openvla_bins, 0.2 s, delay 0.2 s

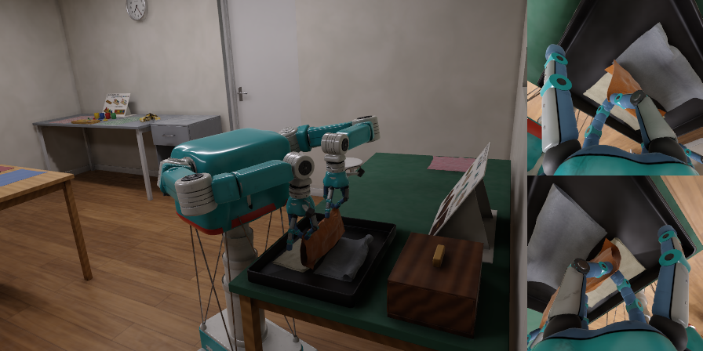R 112 176 1164, 8 95 29, -84 -9 54, 0, tips 0 -14 120, 75 0 122, 0 -1 118, -76 0 122. L 242 103 1329, 8 95 30, 84 10 -53, 0, tips 0 -1 118, 83 0 119, 0 -8 121, -76 0 122. Base. Camera 635, -8 -95 -29

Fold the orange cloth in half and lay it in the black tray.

129 126 126 128 128 128 0 128 128 128 128 128 128 128 128 128 128 128 128 129 118 123 128 128 128 0 128 128 128 128 128 128 128 128 128 128 128 128 128 128 128
